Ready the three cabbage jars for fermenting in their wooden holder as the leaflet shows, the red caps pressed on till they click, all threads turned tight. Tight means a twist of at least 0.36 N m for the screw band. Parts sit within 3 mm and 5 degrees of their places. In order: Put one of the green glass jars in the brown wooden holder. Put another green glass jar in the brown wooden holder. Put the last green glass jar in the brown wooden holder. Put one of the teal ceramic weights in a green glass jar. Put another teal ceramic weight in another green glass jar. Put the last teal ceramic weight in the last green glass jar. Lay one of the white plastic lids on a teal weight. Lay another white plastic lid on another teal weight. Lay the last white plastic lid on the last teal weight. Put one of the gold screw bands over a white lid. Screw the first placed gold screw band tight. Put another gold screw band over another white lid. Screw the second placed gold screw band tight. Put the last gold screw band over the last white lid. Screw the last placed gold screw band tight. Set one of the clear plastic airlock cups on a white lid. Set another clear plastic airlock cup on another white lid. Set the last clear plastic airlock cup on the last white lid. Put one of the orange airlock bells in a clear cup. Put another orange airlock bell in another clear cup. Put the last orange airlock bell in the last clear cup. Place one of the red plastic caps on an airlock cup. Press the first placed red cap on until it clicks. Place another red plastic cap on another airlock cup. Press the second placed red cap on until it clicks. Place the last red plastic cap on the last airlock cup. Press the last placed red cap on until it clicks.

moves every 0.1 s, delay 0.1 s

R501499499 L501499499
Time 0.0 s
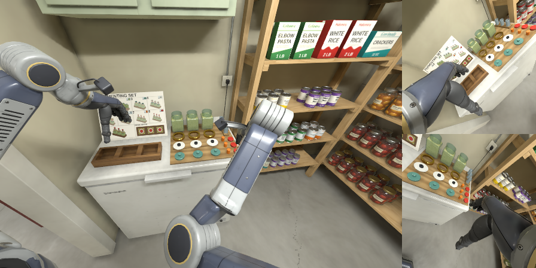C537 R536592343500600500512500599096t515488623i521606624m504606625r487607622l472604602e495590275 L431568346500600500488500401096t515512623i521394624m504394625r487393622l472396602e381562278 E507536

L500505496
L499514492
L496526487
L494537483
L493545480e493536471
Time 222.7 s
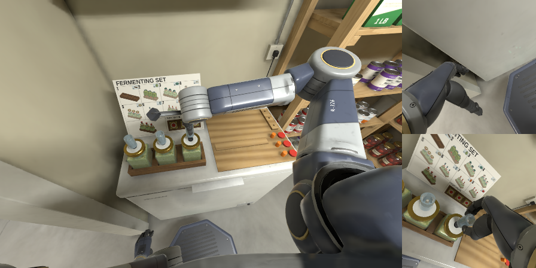C552 R488604336501600500485500599024t515527624i523567625m506566625r490543556l478542551e569544324 L433742249500600500524500403096t515512623i521394624m504394625r487393622l472396602e476629235 E486552

hold
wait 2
R500500499
R501500499
hold
hold
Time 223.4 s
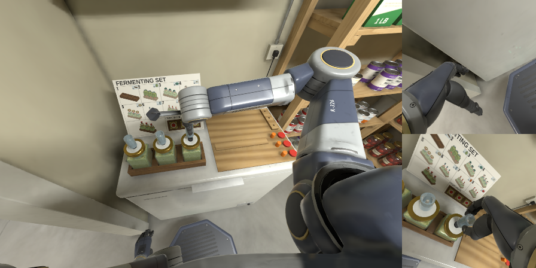C552 R488604336500600500485500599024t515527624i523567625m506566625r490543556l478542551e569545324 L433742249500600500524500403096t515512623i521394624m504394625r487393622l472396602e476628235 E486552

hold
R501501499499499504500
R503502499499499508500
R505503499499499510500
R505503499498500511500
R507504500497500514500
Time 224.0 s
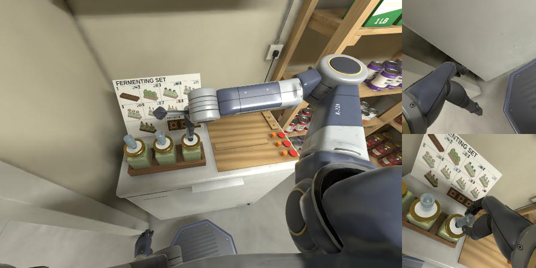C552 R489605336491600499484500599024t515527624i523567625m506566625r490543556l478542551e576548322 L433742249500600500524500403096t515512623i521394624m504394625r487393622l472396602e476628235 E486552

R509505500498500516500e538522481
R507504500499500510500 Le499500500
R504502499
R502501499
R501501499500500498500
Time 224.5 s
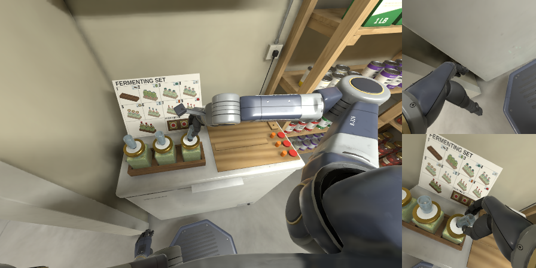C552 R491607337472596496484500599024t515527624i523567625m506566625r490543556l478542551e588556316 L433742249500600500524500403096t515512623i521394624m504394625r487393622l472396602e475629235 E486552

R496500498501500492500
R491500497502500486500
R488500497503500483500
R488501497503500484500
R492504498502500489500
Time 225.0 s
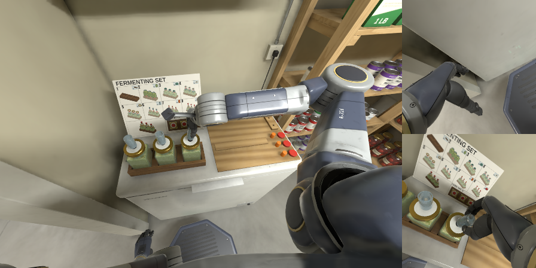C552 R490608336489599498484500599024t515527624i523567625m506566625r490543556l478542551e577550322 L433742249500600500524500403096t515512623i521394624m504394625r487393622l472396602e476629235 E486552

R497507498501500494500
R500505498
hold
hold
hold
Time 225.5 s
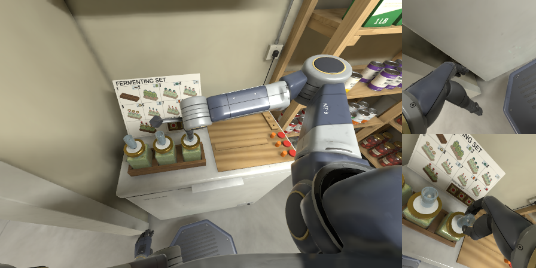C552 R488610336500600500484500599024t515527624i523567625m506566625r490543556l478542551e569549325 L433742249500600500524500403096t515512623i521394624m504394625r487393622l472396602e476629235 E486552

Rt501511497i499495499m500495498
Rt501500500i500499500m500499500
R500500499t500498500i500501500m500501500
Rt500497500i500503500m500503500
Rt500497500i500504500m500504500
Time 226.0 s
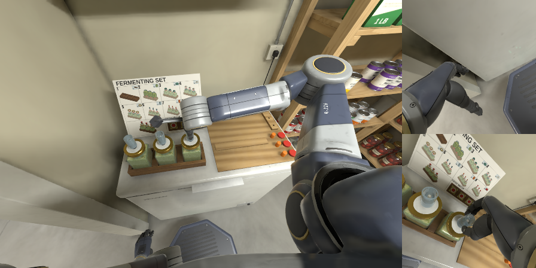C552 R488610336500600500484500599027t515525624i523568625m506567625r490543556l478542551e569549325 L433742249500600500524500403096t515512623i521394624m504394625r487393622l472396602e476629235 E486552

Rt500494500i500507500m500507500r500499502l500499501
Ri500505500r500500504l500500503
Rr500499504l500499503
Rl501498506
Rr500497504
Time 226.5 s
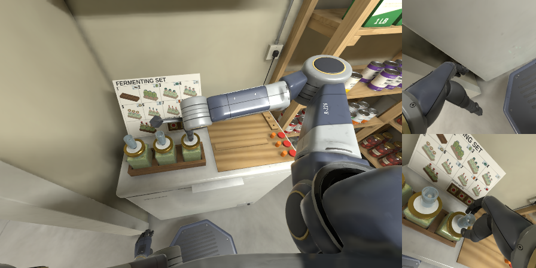C552 R488611336500600500484500599041t515519624i523575625m506575625r490543560l478541554e569549325 L433742249500600500524500403096t515512623i521394624m504394625r487393622l472396602e476629235 E486552

R500494499r500498504l500500503
R500485499r500499504l500500502e501491498
R504475499t500502500i500499500m500499500r500500503e506485495
R511465499500502500500t501511499i500495500m500495499r500501500l501499500e513482492
R524472499500504500500t500503500i500499500m500499500r500500501l501500500e523487488
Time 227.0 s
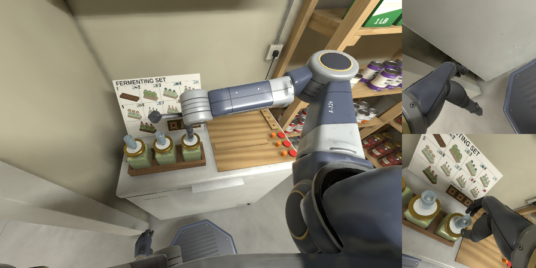C552 R489605336500600500484500599041t515519624i523575625m506575625r490540565l478540559e570545324 L433742249500600500524500403096t515512623i521394624m504394625r487393622l472396602e476629235 E486552

R539493499500506500500t501512498i500494499m500494499r500500499l501500499e535499484
R548510500500508500500t500497501i500499500m500499501r500500501l500500501e543514482
R550517500500509500500t500504500i500497500m500497500r500500499l500499500e543518479
R549520500500509500500t499494501i500502500m500501500r500500501l500500501e542514474
R547521499500509500500i500501500m500501500e540512470
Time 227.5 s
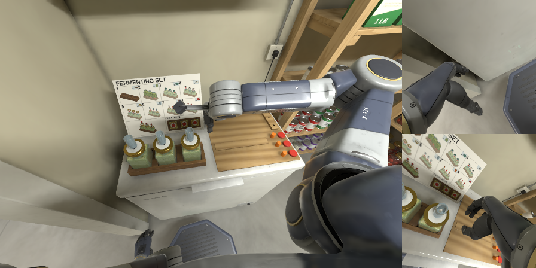C552 R509602336500600500497500600029t515526624i523570625m507570625r490540565l479539559e589546315 L433742249500600500524500403096t515512623i521394624m504394625r487393622l472396602e476629235 E486552

R547520499500509500500e539511465
R547520499500508500500t500498500e536512461
R547521499500508499500e532511460
R547521500500509499500e529509458
R547520500500509500500e524509455
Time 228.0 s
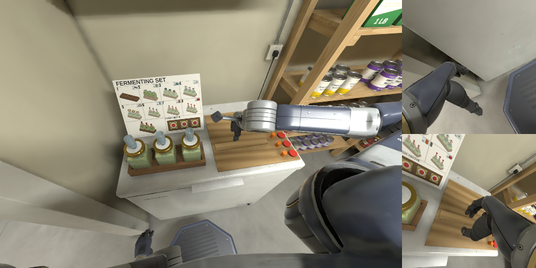C552 R536614336499600500513500599034t515522624i524571625m507571625r490540566l479539560e609553295 L433742249500600500524500403096t515512623i521394624m504394625r487393622l472396602e476629235 E486552

R547520499500508500500e521507453
R547520499501508500500e516506454
R547520499501509499500e512508458
R547521500500509499500e508506463
R547520500500509500500e505505465
